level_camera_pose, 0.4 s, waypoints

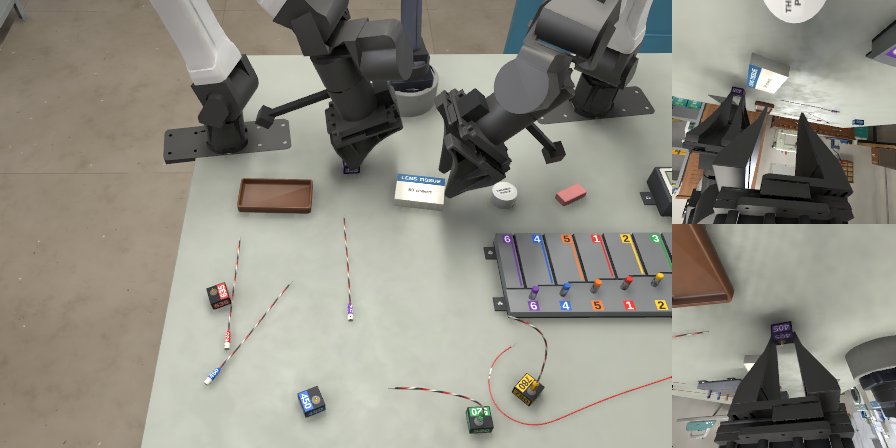R 19 671 646, 36 93 2, -9 1 100, 24. L 151 621 558, -69 72 -5, 7 0 -100, 42. Camera 692, 0 79 61, 100 1 0
R505668411536593502491501600024 L538655390431572495507500400042

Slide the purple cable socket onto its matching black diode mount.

R505668411537593502491502600042
